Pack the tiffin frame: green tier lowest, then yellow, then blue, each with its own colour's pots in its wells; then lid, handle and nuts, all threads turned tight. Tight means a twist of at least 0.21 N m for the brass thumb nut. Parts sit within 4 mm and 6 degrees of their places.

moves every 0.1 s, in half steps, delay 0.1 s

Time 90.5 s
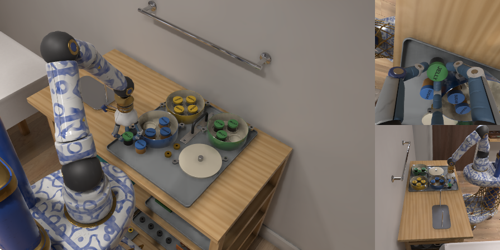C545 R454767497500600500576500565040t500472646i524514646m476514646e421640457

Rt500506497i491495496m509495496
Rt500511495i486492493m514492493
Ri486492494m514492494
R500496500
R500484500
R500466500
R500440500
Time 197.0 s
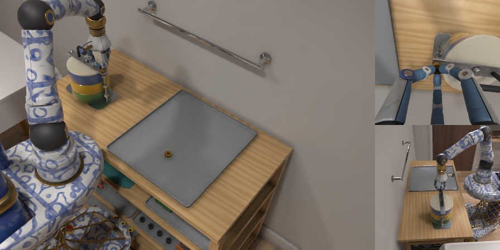C545 R424726556500600501471499596010t500486646i512505646m489506646e400633484

R500508500498622499500i500505502e469510511
R500508500499624502500i500505502e471510512
R500506500499624502500
R500508500499622502500i501505502m498501502
R500508500500622500500i501505502
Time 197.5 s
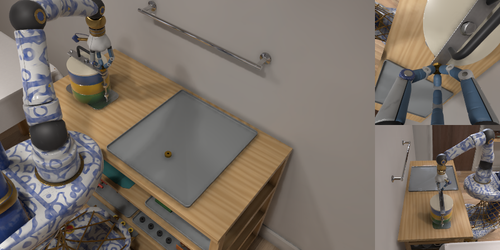C545 R424726556500600500573500569011t500486646i511506646m488507646e393635486

R500508500500622500500m498501502
R500508500499622502500i502505502e465518515
R500508500499622502500
R500508500499622502500
R500508500500622500500
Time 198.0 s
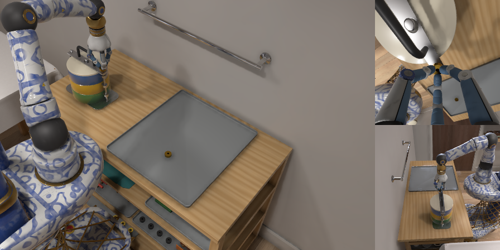C545 R424726556500600500594500465011t500486646i511507647m489507647e385638489

R500508500500622500500i503505501e460526520
R500510500499624502500m497500501
R500510500499624502500
R500508500500622500500i503504502m496500502
R499508502500622500500i503503502
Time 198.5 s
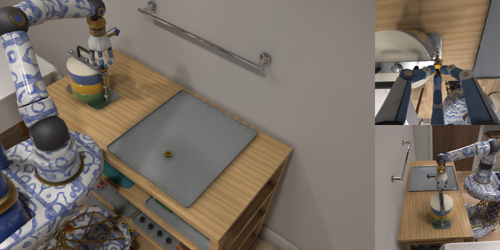C545 R424726555500600500510500401011t500486646i511508646m489507646e376645493

R499508502500600500500e467534519
R500508500500554500500i504502502m496500502
hold
Rm495500502
hold
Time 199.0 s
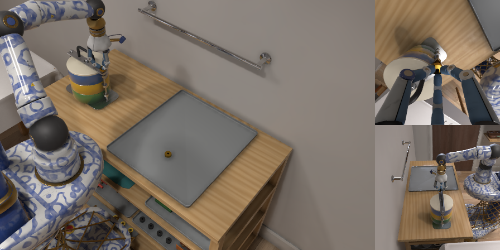C545 R424726555500600500466500406011t500486646i511508646m489507646e372649496

R499504502i504502503m495500502
R499498502i504501503
R500494500500480500500
R500494500500432500500i504500502
R500496500500396500500i501499500m502500499
R500498500501382498500i498498498m503500498
R500500500501380498500m503500499e530474482
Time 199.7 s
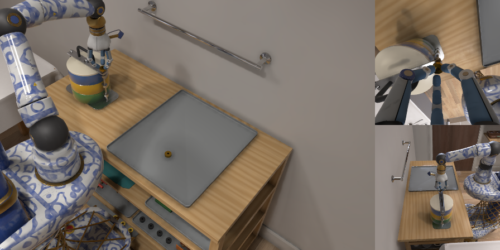C545 R424725556500600499520500402015t500486646i515508649m485507648e378643492

R500500500500382500500
R500498500500382500500i499500499m501500500
R501498498500380500500
R500498500500380500500e530482486
R500500500500380500500
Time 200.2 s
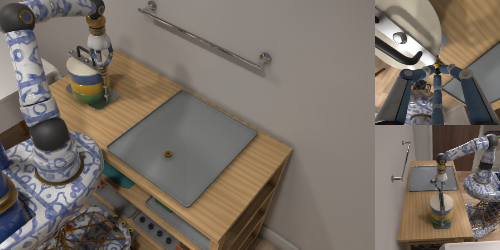C545 R424725555500600499597500474012t500486646i512507646m487507647e387638488

R500500500500382500500
R500500500500382500500
R500500500500380500500e525490491
R500498500500380500500
R500498500500382500500
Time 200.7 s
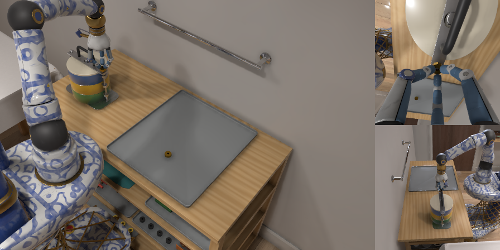C545 R424725556500600499566500575012t500486646i512507646m487507647e394634485

R502500501500382500500
R500500500500380500500e519494494
R500498500500380500500
R501500498500380500500
R501500498500380500500
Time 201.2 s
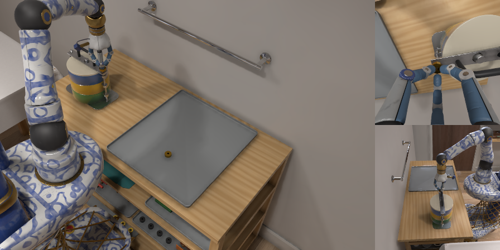C545 R424725556500600500462500593012t500486646i512507646m487507647e401633484

R500500500500382500500
R500500500500382500500
R500500500501380498500e511498497
R500498500501380498500
R498498499500380500500
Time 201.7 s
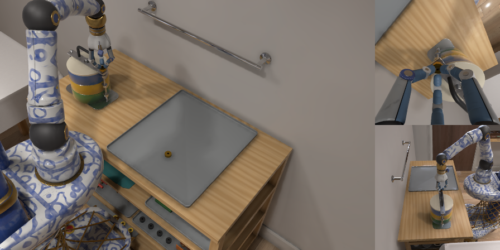C545 R424725556500600500400500507012t500486646i512507646m487507647e405632482

R500500500500382500500
R500500500500382500500
R500500500500380500500
R500504500500402500500
R500510500501450498500
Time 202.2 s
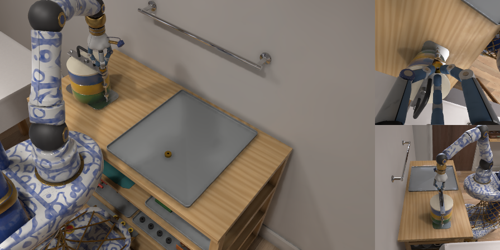C545 R424725556500600500448499415012t500486646i512507646m487507647e410632482

R500514500500508500500
R501510498500568500500e484502505
R502508501500606500500e478502507
R500508500500620500500m499499501e479502505
R500508500500622500500i500502501e481504506
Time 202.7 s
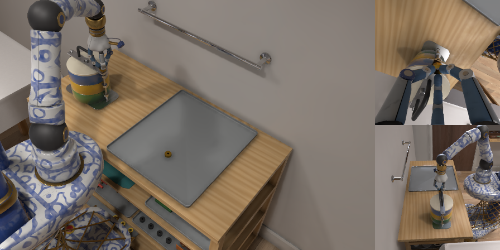C545 R424726556500600500418500442011t500486646i512506646m489508646e407632482

R500508500500624500500m499498501e481504506
R500508500499624502500m498498501e480504508
R501508498499622502500i500503502
R501508498497622501500
R501508498497622501500i500504502
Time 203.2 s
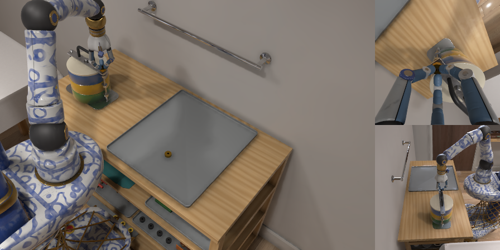C545 R424726556500600501412499548011t500486646i512505646m488507646e402632483

R500508500500622500500m498499501
R500508500500622500500i501505502e472508510
R500508500499624502500
R500508500497624501500
R501508498497622501500i502505502
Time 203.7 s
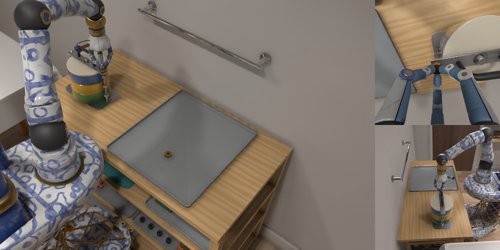C545 R424726556500600501504499600011t500486646i511506646m488507646e396634485

R500510500499622502500i503505502
R500510500499622502500i503506502m499499501e468512513
R500510500499622502500e463514514
R498510499500622500500i503506502m498499502
R498510499499622502500
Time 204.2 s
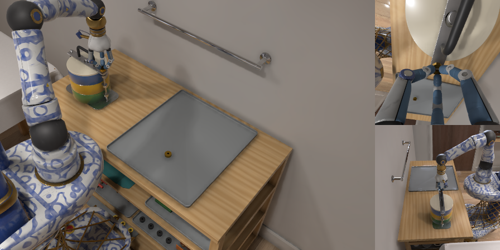C545 R424726556500600500591500541011t500486646i511507646m488507646e389636488

R497510501499622502500i504505502
R499510502499624502500e464524517
R499510502499622502500e460526520
R499510502500622500500e461526518
R499510502500622500500e461528518
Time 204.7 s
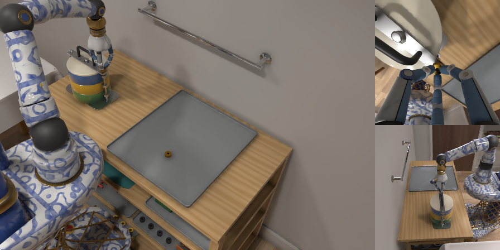C545 R424726555500600499577500437012t500486646i511508647m489507647e380642491

R499510502502622501500i503502501e463532519
R500510504502622501500i499497499
R501510503500622500500i498496499m496499502
R501510503500600500500
R501510503500554500500m496498502
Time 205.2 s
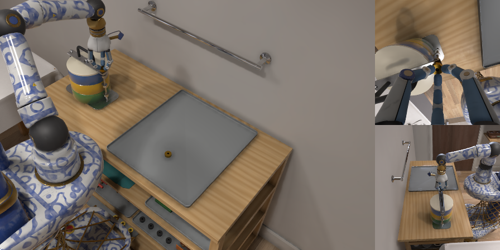C545 R424726555499600500479500402013t500486646i513508647m489507646e372649496

R501510503501518498500
hold
Rm495498501
R503508504m495498502
R501500503
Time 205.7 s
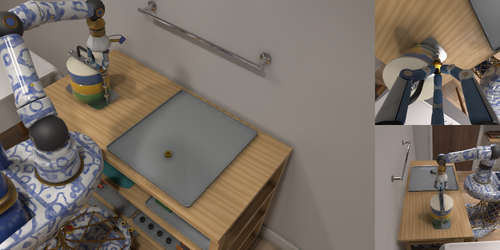C545 R424727555499600500466500406012t500486646i513508647m489507646e372649496

R501492503500494500500m495498502
R499492502500454500500
R500496500501410498500m500501500e521476486
R500498500501388498500m503501499
R500500500501384498500
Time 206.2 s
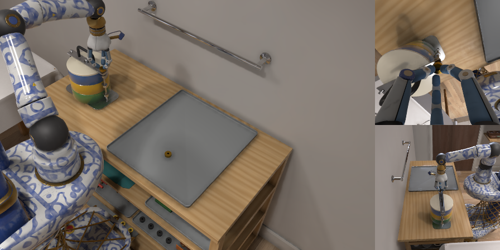C545 R424726556500600500510500400014t500486646i513507647m485506648e376645493

R500498500500384500500
R501498498500384500500e531476485
R500498500500384500500
R498500499500384500500
R500500500501384498500
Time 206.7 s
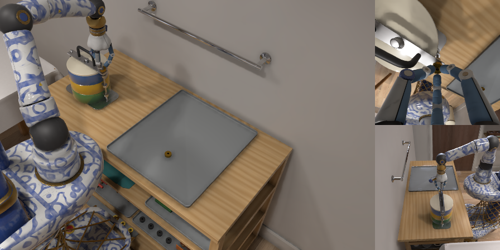C545 R424725556500600499592500462013t500486646i513507647m487507647e385638489

R500500500501384498500
R500498500500384500500e528488490
R500498500500382500500
R500500500500382500500
R501500498500384500500
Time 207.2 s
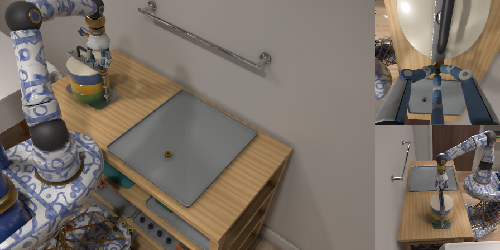C545 R424725556500600500577500564013t500486646i513507647m487507647e393635486

R502500501500384500500e521492495
R500500500500384500500
R500500500500384500500
R501498498500384500500
R500498500500384500500
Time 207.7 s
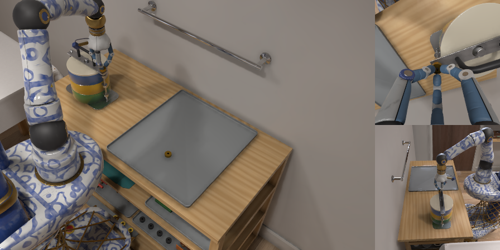C545 R424725556500600500480500598013t500486646i513507647m487507647e399633484

R500500500501384498500
R500500500501384498500e514498496
R500500500500384500500
R500500500498384499500
R500500500501384498500
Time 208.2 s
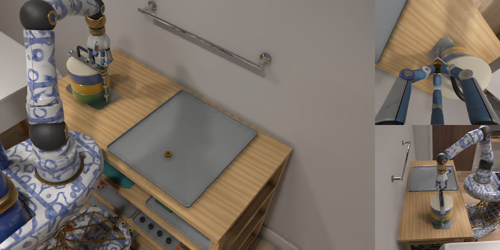C545 R424725556500600500404500528013t500486646i513507647m487507647e404632483

R500498500501384498500
R500500500500392500500
R500508500500432500500
R500514500500482500500
R501510498500542500500e486504506
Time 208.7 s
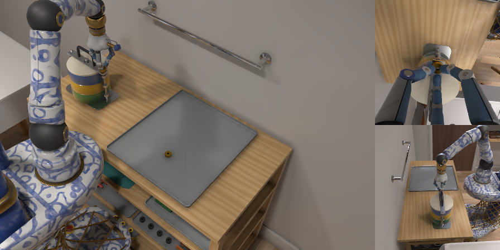C545 R424726556500600500415500447013t500486646i512507647m487507647e408632482

R500508500500588500500m501500499
R499508502500610500500
R500508500500614500500i500502501
R500506500500616500500
R502506501500616500500i500503501
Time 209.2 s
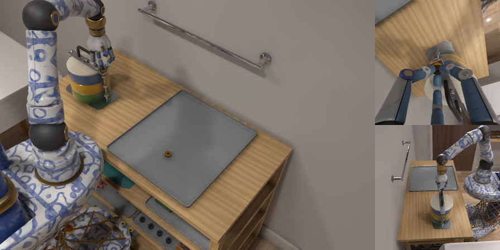C545 R424727556500600500404500527012t500486646i512505646m487507647e403632483

R502506501502616501500m502499499e477504508
R502506501502614501500
R500506500499614502500i500504502m502499500
R500506500499616502500
R500506500500616500500i500505502m503499499e472508510
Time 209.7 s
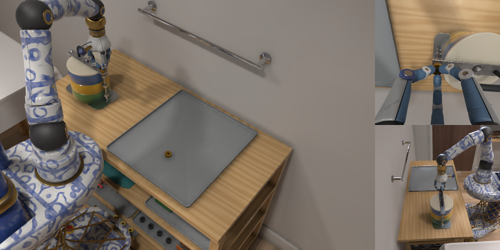C545 R424727556500600500475500597012t500486646i512505646m487508647e398633485

R500506500500616500500
R502506501498616499500i501505502m503498499
R502506501497614501500i501506502
R500506500499614502500m504498498
R500506500500616500500m504498498e467514512
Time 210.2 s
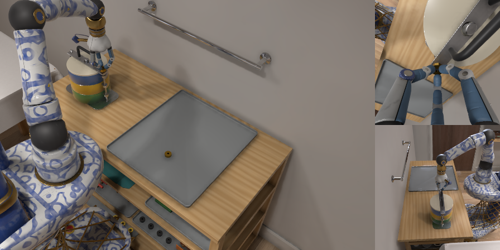C545 R424727556500600500571500571012t500486646i512505646m487508647e392635487

R500506500500616500500i501507502
R500506500500614500500i501507503
R500506500499614502500m505497498
R500508500499616502500i501507503e463524519
R501508498499616502500m505496497
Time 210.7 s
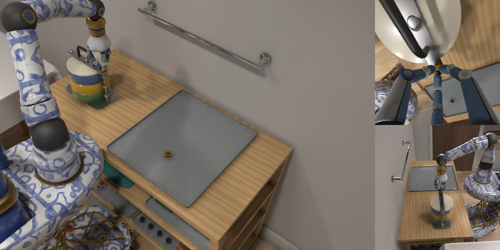C545 R424727556500600500597500474012t500486646i512506646m487508647e384639490

R500508500499614502500
R500508500499614502500i502508502m506496497
R500508500499616502500m506496497e462532521
R500508500499616502500
R500508500499614502500i502508503m507495496
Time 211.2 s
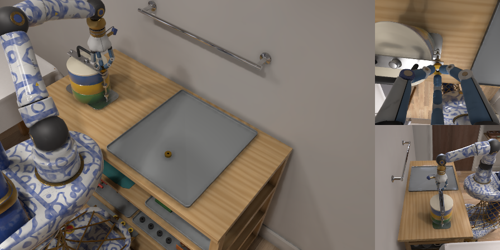C545 R424727556500600500526500403013t500486646i512506646m487508647e375646494

R500508500499614502500i502508503
R500508500499608502500
R500508500500570500500
R500508500500528500500i503508503m508495496
hold
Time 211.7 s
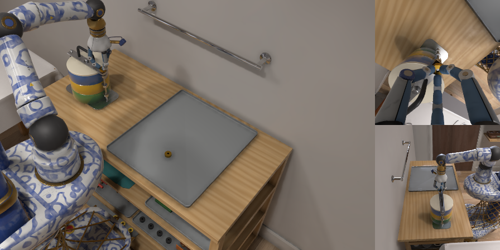C545 R424727556500600500447500415013t500486646i512507646m486508647e370652497

hold
R500494500m508494495
R500478500i503509504m509494495e497498496
R500462500i502505502m506496496
R498456499i499496499m497502502
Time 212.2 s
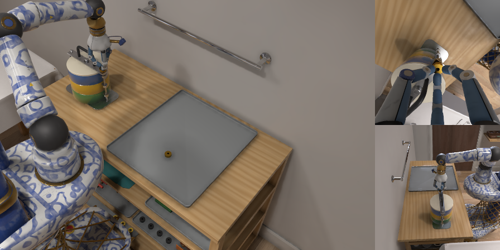C545 R424724556500600500447500415011t500486646i514514649m494503643e370651497

R500470500i498493497m494504503
Rm494504503
hold
hold
R510506489500490500500t500497500i503501500m497502501
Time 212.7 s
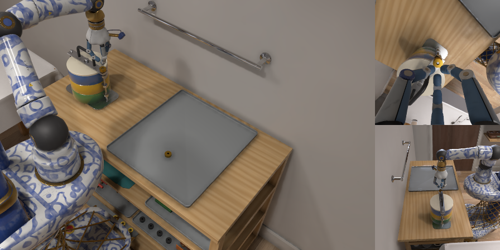C545 R424719556500600500446500416012t500486646i512508647m488507646e370650496

R523514474500478500500t500491500i507504500m492505501
R543528453500462500500t500487500i511506500m489507500
R561540435501444498500t500490500m491505500
R573548421501432498500
R577552414499428497500
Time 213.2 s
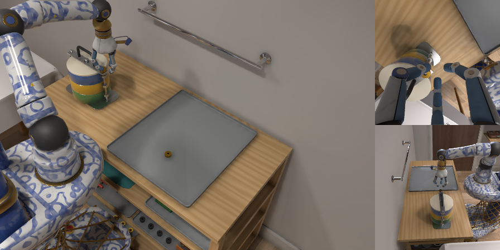C545 R435726545500600501478500402035t500474646i522513646m478513646e377643492

R580552413499426497500
R580552413499426497500e567474488
R580552413499426497500e572480493
R580552413499424497500e578484494
R582552414499424497500e584488495
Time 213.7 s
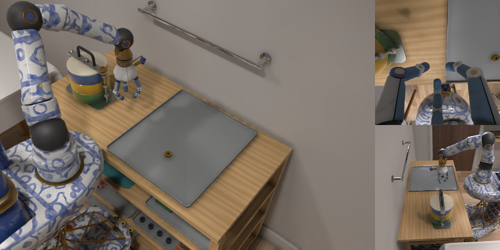C545 R456740521500600500545500411038t500473646i524514647m477513647e397636489

R582552414499426497500e588496497
R580552413501426498500e590502496
R578552412501424498500
R580552413499424497500
R580552413499426497500
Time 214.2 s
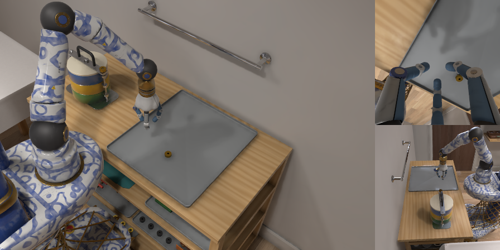C545 R478755499499600500592501461038t500473646i524514647m477513647e422637488

R574548419499432497500
R564542430499440497500
R543532453500458500500
R523524474500476500500
R510514489501490498500
